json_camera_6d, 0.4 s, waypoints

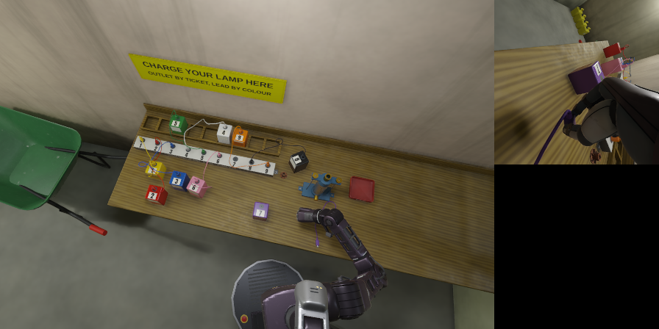R 256 242 1294, 0 3 100, -100 4 0, 3, tips 13 27 104, 15 48 106, 6 38 53, -8 34 48, -18 34 44. Base. Camera 1387, -1 -37 -93
{"arm": {"position": [0.256, 0.242, 1.294], "rotation": [0.036, 0.999, -0.034, -0.999, 0.036, 0.001], "gripper": 0.003, "thumb": [0.013, 0.027, 0.104], "index": [0.015, 0.048, 0.106], "middle": [0.006, 0.038, 0.053], "ring": [-0.008, 0.034, 0.048], "little": [-0.018, 0.034, 0.044]}, "base": [0.000, 0.000, 0.000]}

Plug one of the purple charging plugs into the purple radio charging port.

{"arm": {"position": [0.214, 0.200, 1.280], "rotation": [-0.306, 0.901, -0.309, -0.952, -0.282, 0.121], "gripper": 0.000, "thumb": [0.016, 0.047, 0.097], "index": [0.017, 0.028, 0.097], "middle": [0.006, 0.037, 0.053], "ring": [-0.008, 0.034, 0.048], "little": [-0.018, 0.034, 0.044]}, "base": [0.000, 0.000, 0.000]}
